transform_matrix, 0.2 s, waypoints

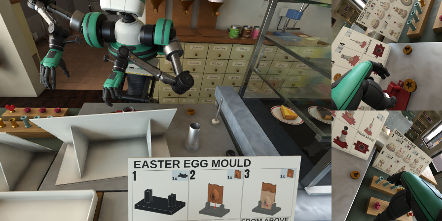R 457 -220 175, 0 0 -100, 100 0 0, 96, tips 15 -12 123, 21 106 124, 4 106 125, -13 107 122, -28 104 102. L 456 39 107, 6 16 -99, -94 35 0, 53, tips 15 -13 124, 23 -81 125, 7 -81 125, -10 -40 66, -21 -39 60. Base. Camera 1132 378 607, -79 -11 -60, -17 98 5
right matrix: 0.000 1.000 0.001 0.457 1.000 0.000 0.002 -0.220 0.002 0.001 -1.000 0.175; gripper: 0.096; thumb: 0.015 -0.012 0.123; index: 0.021 0.106 0.124; middle: 0.004 0.106 0.125; ring: -0.013 0.107 0.122; little: -0.028 0.104 0.102
left matrix: -0.349 -0.935 0.062 0.456 -0.922 0.354 0.155 0.039 -0.167 -0.003 -0.986 0.107; gripper: 0.053; thumb: 0.015 -0.013 0.124; index: 0.023 -0.081 0.125; middle: 0.007 -0.081 0.125; ring: -0.010 -0.040 0.066; little: -0.021 -0.039 0.060
base: 0.000 0.000 0.000

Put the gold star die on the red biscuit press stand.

right matrix: 0.000 1.000 0.001 0.457 1.000 0.000 0.001 -0.220 0.001 0.001 -1.000 0.175
left matrix: -0.508 -0.855 0.109 0.451 -0.838 0.519 0.171 0.023 -0.202 -0.004 -0.979 0.080
